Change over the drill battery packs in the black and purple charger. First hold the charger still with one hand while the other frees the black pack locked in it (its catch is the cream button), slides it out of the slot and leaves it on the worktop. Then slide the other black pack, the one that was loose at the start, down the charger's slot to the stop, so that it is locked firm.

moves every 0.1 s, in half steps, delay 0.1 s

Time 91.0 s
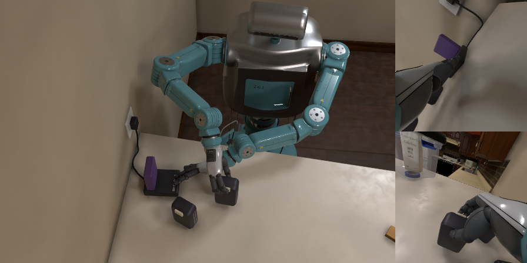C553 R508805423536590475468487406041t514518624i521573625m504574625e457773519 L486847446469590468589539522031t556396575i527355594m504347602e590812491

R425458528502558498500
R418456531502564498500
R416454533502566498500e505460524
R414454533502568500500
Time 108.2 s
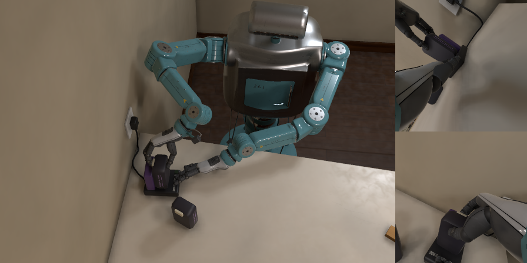C553 R453806444483588456402484507040t520520624i517575625m505575623e453766527 L486847447469590468589538523031t556396575i527355594m504347602e590812491

R492520494
R490516495 Lm502506507
Rt501536488i503475493m500487497
R490516497t500513498i502491499m500496499
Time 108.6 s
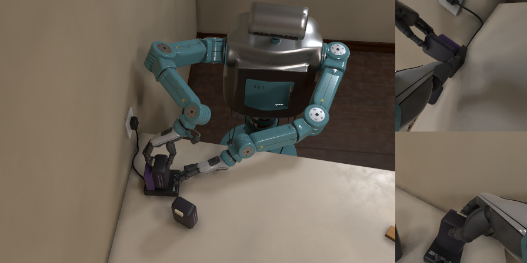C553 R453806444484589458401486507040t519519624i517574625m504574624e453765527 L486847447469590468589539522031t556396575i527355595m504346602e590813491

Rt501500500i500501500m500501500 Lm502505506
Rt500500499i498502500m500502500
Rt500501499i498502500m500502500 Lm502506506
Rt500501499i499501499m500502500 Lm501508508
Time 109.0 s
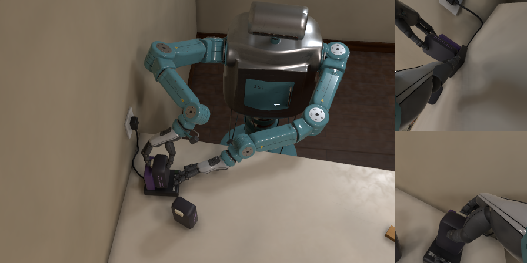C553 R452806444484589458401486508048t519514624i517578625m505576624e453766527 L486847447469590468589539522031t556396575i527355595m505346602e590812491

Rt499497500i500505500m500506501 Lm501507507
Rt497491500i502509500m500513502 Lm501505505
Rt496492500i502507500m500514502
Rt497496500i502502500m499514502
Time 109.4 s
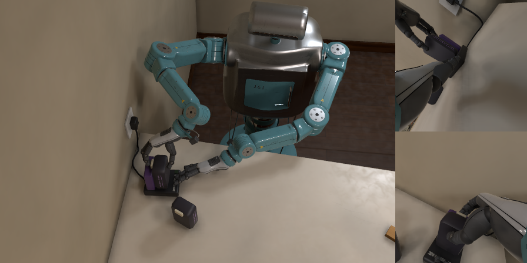C553 R452806444484589458401486508063t517508624i518585625m505585624e453766527 L486847447469590468589539522031t556396575i527355595m504347602e590812491

Rt498501500i503499500m499510501
R496500494
R496486496
R498470496m500496500
